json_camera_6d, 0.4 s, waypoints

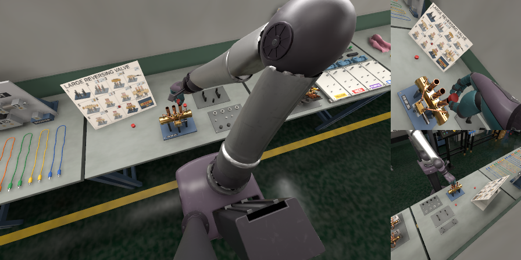R -83 -148 727, -1 46 89, -67 -66 33, 14, tips 16 33 124, 25 61 126, 7 63 125, -10 43 56, -22 42 51. Base. Camera 823, 0 -46 -89
{"arm": {"position": [-0.083, -0.148, 0.727], "rotation": [-0.739, 0.596, -0.313, -0.673, -0.659, 0.334], "gripper": 0.014, "thumb": [0.016, 0.033, 0.124], "index": [0.025, 0.061, 0.126], "middle": [0.007, 0.063, 0.125], "ring": [-0.010, 0.043, 0.056], "little": [-0.022, 0.042, 0.051]}, "base": [0.000, 0.000, 0.000]}

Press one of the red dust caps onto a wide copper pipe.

{"arm": {"position": [-0.082, -0.143, 0.734], "rotation": [-0.743, 0.594, -0.309, -0.670, -0.662, 0.337], "gripper": 0.000, "thumb": [0.020, 0.056, 0.115], "index": [0.021, 0.045, 0.120], "middle": [0.006, 0.051, 0.120], "ring": [-0.010, 0.042, 0.056], "little": [-0.021, 0.041, 0.051]}, "base": [0.000, 0.000, 0.000]}
